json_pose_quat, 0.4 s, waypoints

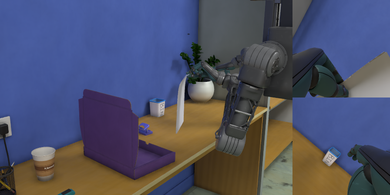R 485 -291 992, 25 5 -97, 95 21 25, 96, tips 15 -37 106, 21 130 107, 4 131 108, -12 130 104. L 455 64 1094, 86 38 -33, -31 -12 -94, 0, tips 15 -40 126, 16 -53 126, 6 -45 63, -10 -43 56. Base. Camera -413 1430 1374, 62 -75 -24, -77 -64 -1
{"right": {"position": [0.485, -0.291, 0.992], "rotation": [0.082, 0.623, 0.772, 0.097], "gripper": 0.096, "thumb": [0.015, -0.037, 0.106], "index": [0.021, 0.130, 0.107], "middle": [0.004, 0.131, 0.108], "ring": [-0.012, 0.130, 0.104]}, "left": {"position": [0.455, 0.064, 1.094], "rotation": [0.486, -0.679, 0.453, -0.312], "gripper": 0.000, "thumb": [0.015, -0.040, 0.126], "index": [0.016, -0.053, 0.126], "middle": [0.006, -0.045, 0.063], "ring": [-0.010, -0.043, 0.056]}, "base": [0.000, 0.000, 0.000]}

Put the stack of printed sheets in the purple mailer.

{"left": {"position": [0.455, 0.065, 1.094], "thumb": [0.017, -0.062, 0.118], "index": [0.020, -0.032, 0.117], "middle": [0.006, -0.044, 0.063], "ring": [-0.010, -0.042, 0.056]}, "base": [0.000, 0.000, 0.038]}
